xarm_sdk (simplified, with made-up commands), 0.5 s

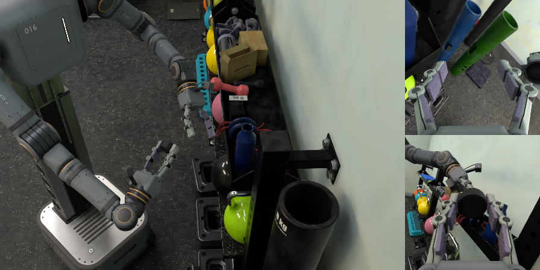R 504 83 1040, -23 93 29, 94 14 31, 43. L 516 224 1006, 78 -44 -45, -16 -83 54, 83. Camera 1127 -434 1930, -47 51 -72, 73 68 0
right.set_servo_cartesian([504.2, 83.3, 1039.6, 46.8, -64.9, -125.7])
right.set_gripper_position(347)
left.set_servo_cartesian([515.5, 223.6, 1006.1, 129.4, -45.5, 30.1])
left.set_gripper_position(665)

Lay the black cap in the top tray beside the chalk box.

right.set_servo_cartesian([504.1, 82.9, 1039.8, 46.8, -64.9, -125.7])
right.set_gripper_position(271)
left.set_servo_cartesian([490.1, 167.7, 1056.2, 111.0, -21.2, 11.6])
